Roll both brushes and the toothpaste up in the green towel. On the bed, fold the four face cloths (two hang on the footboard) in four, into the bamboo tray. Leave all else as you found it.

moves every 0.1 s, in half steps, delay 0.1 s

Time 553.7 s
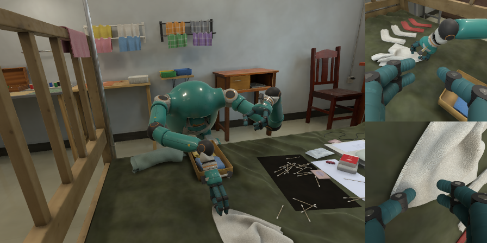C518 R526638411516582445522443421029t500477646i512523647m488523647e461587492 L571577471436542436429500570030t500524645i512477646m488477646e631608553

R475502526513510504500
R476502528513510504500t500495501e484488498
R474504528512510502500
R474504526514510502500
R474504526514510502500
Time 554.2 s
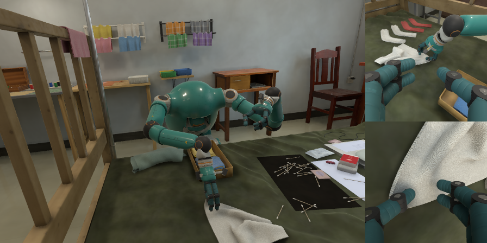C518 R518639420508589455515455412030t500476645i512523647m488523647e455585492 L571577472436542436429500570030t500524645i512477646m488477646e631608553

R475504526514510502500
R474504526512510502500t500496502
R477504526512510502500
R479504521510508501500
R484504516508506501500
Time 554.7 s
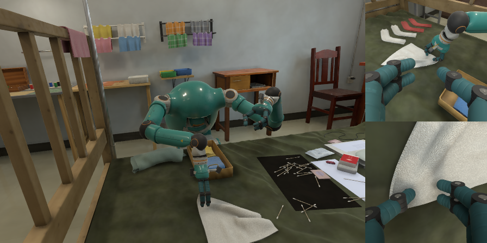C518 R512639427502594466507466406029t500476646i512523647m488523647e451585492 L571577472436542435429500570030t500524645i512477646m488477646e631608553

R488504512506504501500t500495501
hold
hold
hold
Rt500494501
R500498500502500500500t500488501i500505500m500505500
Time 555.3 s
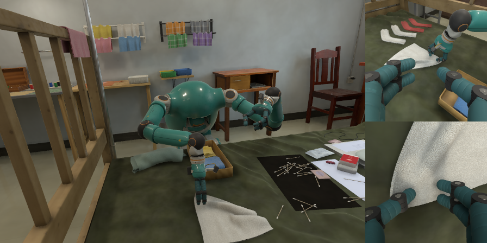C518 R510639429501595469505469405029t500476645i512523647m488523647e450585492 L571577472436543435429500570030t500524645i512477646m488477646e631608553

R500490500504498499500t500487501
R500484502508494501500
R501482504512492502500t500493500
R498486514514490502500t500501500
R496494527516488502500t500506500
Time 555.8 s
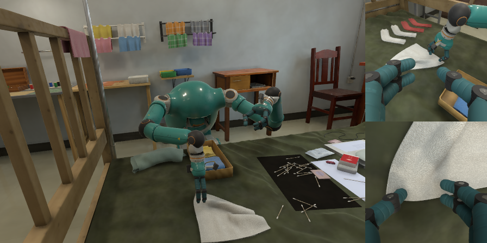C518 R509636431502598478510478403047t500464646i512528647m488528647e452583492 L571577471437543436429500570030t500524645i512477646m488477646e631608553

R494500529516488502500t500507500
R495506523514488502500
R498514514512492502500t500502499
R499522508510496501500
R500524502506500501500
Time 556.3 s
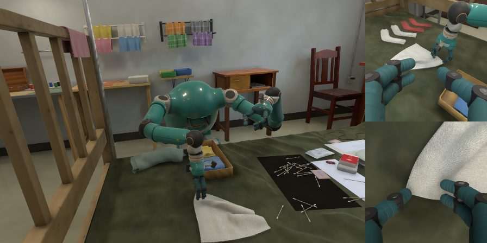C518 R508638436502599490519490402040t500471646i512528647m488528647e452583492 L571577471437543436429500570030t500524645i512477646m488477646e631608553

R498520498
R500514500502500502500
hold
R500504500500500500500
hold
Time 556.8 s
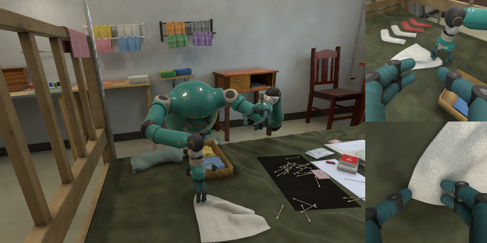C518 R508641436501600492519492402040t500471645i512528647m488528647e454585492 L571577472437543435429500570030t500524645i512477646m488477646e631608553

hold
R500504498t500504501i500494500m500494500
R501504494
R501504494t500505500i500494499
R501506494t500506500i500494500m500494500
R501506492t500506500i500494500m500494500
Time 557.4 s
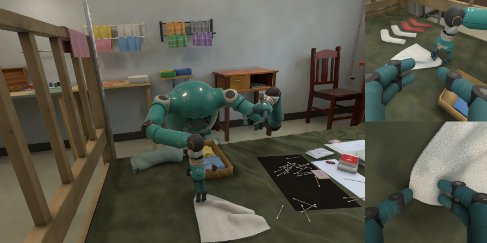C518 R508641436501600493519492402032t500473646i512523647m488523647e455585492 L571577472437543435429500570030t500524645i512477646m488477646e631608553

R503504492t500506500i500495500m500494500
R501504494t500506500i500494500m500494500
R501504494t500506500i500494500m500494500
R501504494t500506500i500494500m500494500
R503504493t500506499i500494499m500493499
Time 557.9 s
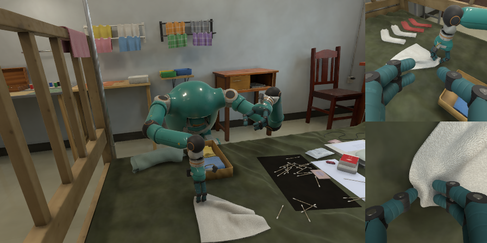C518 R509641434501600492518492402017t500481646i512515647m488516647e456584492 L571577472437543435429500570030t500524645i512477646m488477646e631608553

R503504493t500506499i500494499m500493499
R501504494t500506500i500494500m500494500
R501504496498500500500t500505500i500495500m500494500
R501504496t500505500i500494500m500494500
R501506496t500501499i500493499m500493499
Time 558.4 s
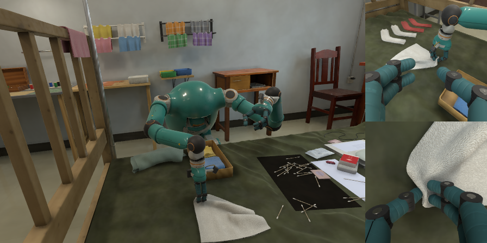C518 R509641432501600491519491402006t500487646i512509647m488510647e458584492 L571577472437543435429500570030t500524645i512477646m488477646e631608553

Ri500493499m500492499
Ri500492499m500492499
Rt500507498i500496498m500496498
R500506502t500512496i500494496m500493496
R498498502499504496500t500516494i500491495m500490495e488492500
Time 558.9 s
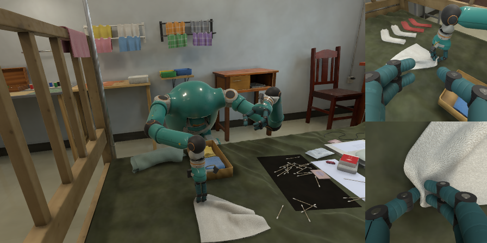C518 R509640432501600491518491402005t500484647i512506648m488506648e458584492 L571577472437542435429500570030t500524645i512477646m488477646e631608553

R496484503497508492500t500516494i500489495m500489495
R494468503495514491500
R493458505492520487500t500514494i500489495
R489456506495524482500
R487462506501524480500
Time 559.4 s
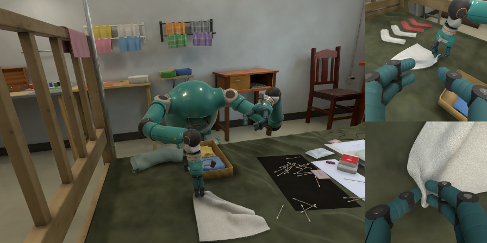C518 R508632433510598486503485401003t500487646i512507647m488506648e448581492 L571577471436542436429500570030t500524645i512477646m488477646e631608553

R487464506503522479500
R487466508503522479500
R487468508505522479500
R485470510505522479500
R484474513505522479500
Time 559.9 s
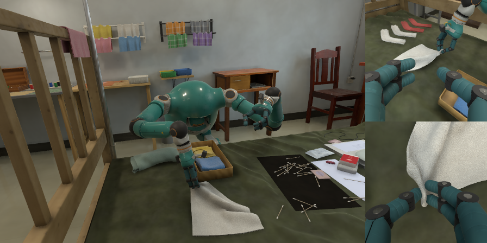C518 R505623435525596485479490403002t500487646i512506647m488506647e437581495 L571577471436542436429500570030t500524645i512477646m488477646e631608553

R484474514505524477500
R486480514503522479500
R488484512504518483500
R489490510504514487500
R491496507503510490500
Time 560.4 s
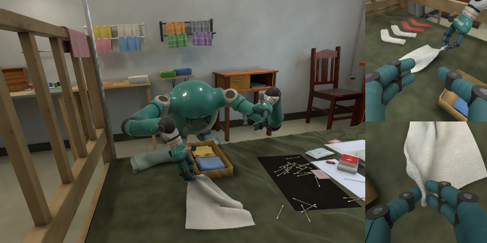C518 R501618438538591482461499408002t500487646i512506647m488506647e427582499 L571577471436542436429500570030t500524645i512477646m488477646e631608553

R497498505
hold
hold
hold
R500498500
R500496500
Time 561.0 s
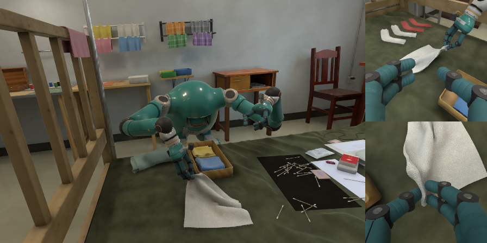C518 R501618439540590482459500409002t500487646i512506647m488506647e425582500 L571577471436543436429500570030t500524645i512477646m488477646e630608553

R500490500e504500501 L500502500e499498504
R500484500e506500501 Le497496508
R500478502e507496503 Le498494512
R498474502e508492503 Le498492514
R500468500e509486505 L500502498e496490517
